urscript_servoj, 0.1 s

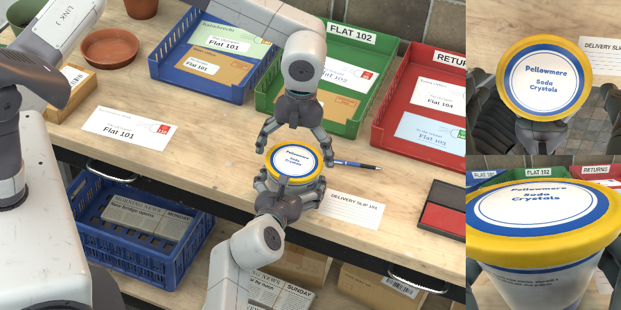R joints 35 6 -66 88 -15 -24 135, 591 216 936, 65 73 -21, 75 -66 0, 97, tips 0 -60 145, 12 54 146, -12 53 147. L joints -51 146 41 84 -58 68 -9, 588 218 1010, 0 0 -100, 76 -65 0, 124, tips 0 72 146, 12 -69 146, -12 -69 146. Torso joints 265. Camera 73 -751 2084, 26 66 -71, 94 -35 1
servoj([0.6165, 0.1078, -1.1489, 1.5385, -0.2544, -0.4115, 2.3484]) # right
rq_move(59) # right
set_thumb([0.000, -0.060, 0.145]) # right
set_index([0.012, 0.054, 0.146]) # right
set_middle([-0.012, 0.053, 0.147]) # right
servoj([-0.8837, 2.5427, 0.7227, 1.4658, -1.0131, 1.1862, -0.1510]) # left
rq_move(4) # left
set_thumb([0.000, 0.072, 0.146]) # left
set_index([0.012, -0.069, 0.146]) # left
set_middle([-0.012, -0.069, 0.146]) # left
set_torso([0.265])

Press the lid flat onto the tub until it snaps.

rq_move(90) # right
set_thumb([0.000, -0.045, 0.147]) # right
set_index([0.012, 0.041, 0.147]) # right
set_middle([-0.012, 0.041, 0.147]) # right
servoj([-0.8811, 2.5431, 0.7230, 1.4645, -1.0112, 1.1901, -0.1526]) # left
rq_move(7) # left
set_thumb([0.000, 0.071, 0.146]) # left
set_middle([-0.012, -0.069, 0.147]) # left
